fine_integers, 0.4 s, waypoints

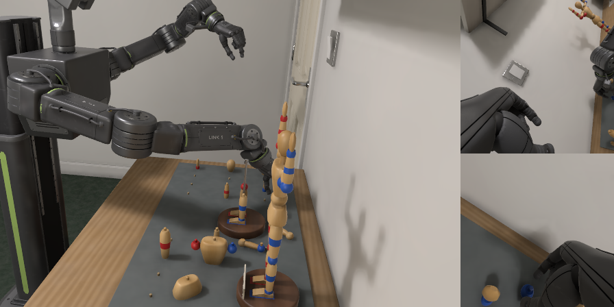R 706 -83 32, 0 18 -98, 100 0 0, 16, tips 12 20 105, 12 60 105, 6 37 62, -9 34 55, -18 33 50. L 542 167 371, 42 1 -91, -72 61 -33, 17, tips 13 -19 104, 12 -60 105, 6 -37 62, -8 -33 55, -18 -33 50. Base. Camera 672 -1070 538, -10 92 -38, 99 13 6
70617,-8313,3217,-21310,-21288,-1910,1627,1248,1970,10458,1239,6045,10503,563,3669,6249,-871,3418,5515,-1827,3296,4971,54152,16729,37108,-12081,24554,-2590,1669,1260,-1910,10417,1223,-5999,10542,556,-3680,6238,-820,-3338,5496,-1803,-3269,4951,0,0,0

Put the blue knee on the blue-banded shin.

70549,-8344,2246,-21302,-21264,-1801,752,1255,2625,10461,1244,5421,10508,559,3672,6220,-874,3419,5524,-1759,3324,4924,54155,16736,37108,-12083,24555,-2593,1698,1280,-1971,10417,1216,-5982,10538,553,-3681,6249,-821,-3338,5498,-1783,-3263,4924,0,11,2
